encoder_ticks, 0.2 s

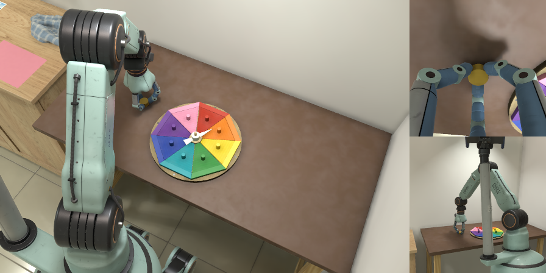R joints -22 24 108 -6 38 137, 414 177 23, 0 0 -100, -36 -93 0, 20, tips 0 -17 146, 15 9 146, -17 10 145. Torso joints 187. Base. Camera -188 -351 1025, 48 24 -84, 45 -89 0
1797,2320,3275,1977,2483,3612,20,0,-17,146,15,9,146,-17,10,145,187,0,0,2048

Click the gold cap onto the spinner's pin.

1799,2284,3275,1982,2519,3603,5,0,8,132,-15,-9,123,13,-8,124,187,0,0,2048
